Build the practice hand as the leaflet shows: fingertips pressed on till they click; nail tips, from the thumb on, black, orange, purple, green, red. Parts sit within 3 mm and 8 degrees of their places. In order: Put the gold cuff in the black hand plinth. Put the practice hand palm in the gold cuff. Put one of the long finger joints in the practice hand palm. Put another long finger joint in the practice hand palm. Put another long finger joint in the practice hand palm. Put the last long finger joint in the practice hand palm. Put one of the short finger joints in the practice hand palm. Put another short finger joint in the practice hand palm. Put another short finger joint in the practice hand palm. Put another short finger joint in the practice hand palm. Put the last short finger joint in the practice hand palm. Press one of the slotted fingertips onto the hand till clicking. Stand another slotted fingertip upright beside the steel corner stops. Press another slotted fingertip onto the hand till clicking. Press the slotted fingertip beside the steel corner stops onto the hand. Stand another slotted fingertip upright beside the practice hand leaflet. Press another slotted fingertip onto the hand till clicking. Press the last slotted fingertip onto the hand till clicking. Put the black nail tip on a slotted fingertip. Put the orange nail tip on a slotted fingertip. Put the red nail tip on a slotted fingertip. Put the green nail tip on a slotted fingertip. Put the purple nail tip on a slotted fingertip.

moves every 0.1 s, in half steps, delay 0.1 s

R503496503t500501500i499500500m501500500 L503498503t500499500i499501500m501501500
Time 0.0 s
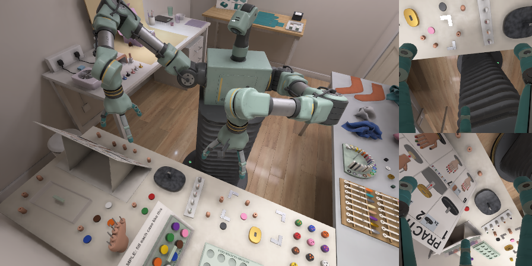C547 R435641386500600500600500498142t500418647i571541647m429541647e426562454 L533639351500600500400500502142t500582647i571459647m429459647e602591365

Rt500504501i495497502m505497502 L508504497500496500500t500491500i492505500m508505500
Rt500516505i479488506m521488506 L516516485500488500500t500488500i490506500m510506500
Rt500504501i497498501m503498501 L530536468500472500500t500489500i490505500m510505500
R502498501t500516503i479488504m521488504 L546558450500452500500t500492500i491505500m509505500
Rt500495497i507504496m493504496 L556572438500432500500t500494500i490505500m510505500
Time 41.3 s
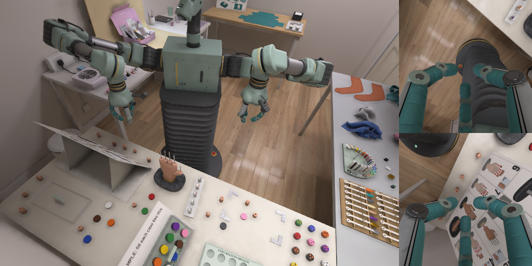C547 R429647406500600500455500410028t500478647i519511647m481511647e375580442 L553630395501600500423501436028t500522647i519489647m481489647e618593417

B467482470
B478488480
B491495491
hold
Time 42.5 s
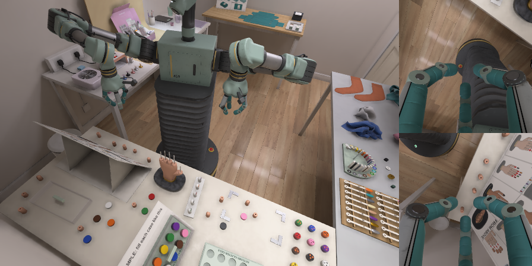C547 R418647425500600500449500414028t500478647i519511647m481511647e365580470 L540630403500600500418501442028t500522647i519489647m481489647e604594422

R498530490
R494560479 L500496506
R491584468
R489604461
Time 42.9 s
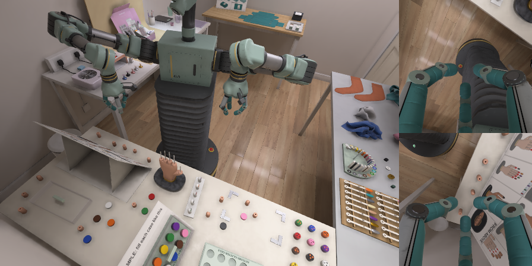C547 R417653422500600501449501414028t500478647i519511647m481511647e365582468 L540630403500600500418501442028t500522647i519489647m481489647e604594422

R488616458
R490622460
R490624462
R491622468
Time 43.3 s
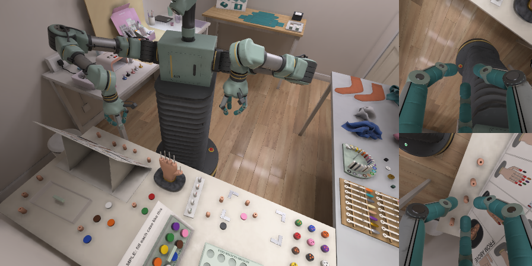C547 R416672415500600501448501414028t500478647i519511647m481511647e365592460 L540630403500600501418501442028t500522647i519489647m481489647e604594422

R492614475e511558457
R496592483e507550467
R498566490e508536475
R500538497
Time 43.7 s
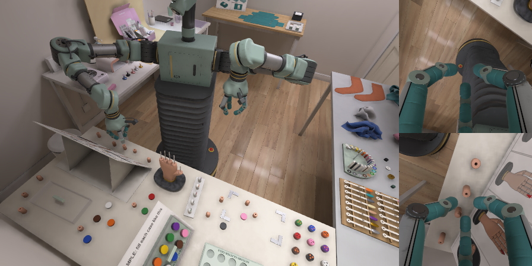C547 R415690411500600501449501414028t500478647i519511647m481511647e366602453 L540630403500600501418501442028t500522647i519489647m481489647e604594422

hold
hold
hold
hold
hold
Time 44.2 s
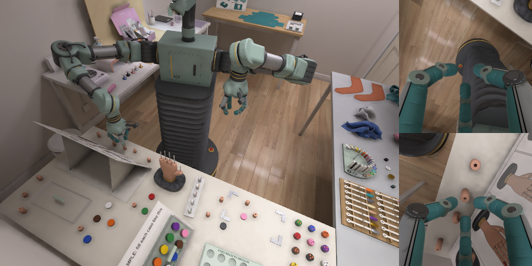C547 R414694410500600501449500414028t500478647i519511647m481511647e366604452 L540630403500600501418501442028t500522647i519489647m481489647e604594422

hold
R499498502
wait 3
R500500503500510500500
R500502503500520500500
R500504503499528502500
R502506501499532502500
